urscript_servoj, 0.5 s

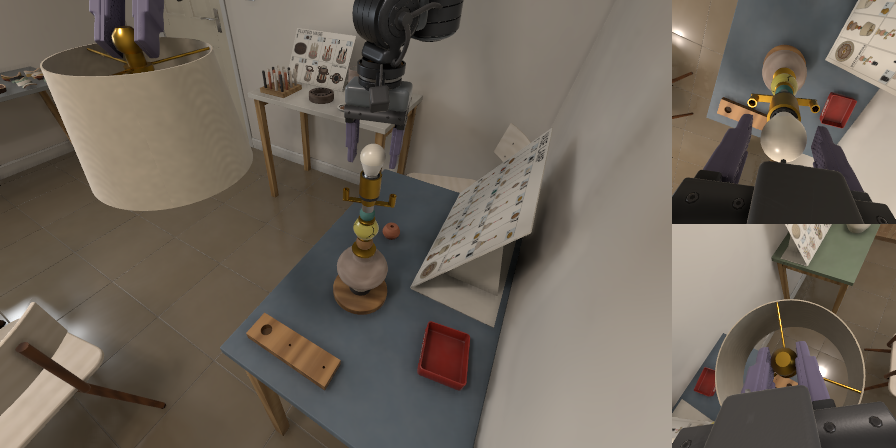R joints 44 0 -19 69 -10 -65 22, 774 -97 1358, 72 9 -69, 14 -99 1, 26. L joints 47 1 -7 39 -56 -83 -134, 629 167 1153, 0 0 -100, 23 97 0, 64. Torso joints 786. Base. Camera 1105 139 1428, -73 -6 -68, -8 100 0
servoj([0.7702, -0.0021, -0.3299, 1.1996, -0.1780, -1.1286, 0.3892]) # right
rq_move(185) # right
servoj([0.8273, 0.0164, -0.1230, 0.6803, -0.9697, -1.4521, -2.3337]) # left
rq_move(81) # left
set_torso([0.786])
set_base([0.000, 0.000, 0.0000])

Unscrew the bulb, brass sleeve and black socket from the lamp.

rq_move(214) # right
servoj([0.8370, 0.0207, -0.1356, 0.6508, -0.9467, -1.4247, -2.3533]) # left
rq_move(152) # left
set_base([0.000, 0.000, -0.0002])
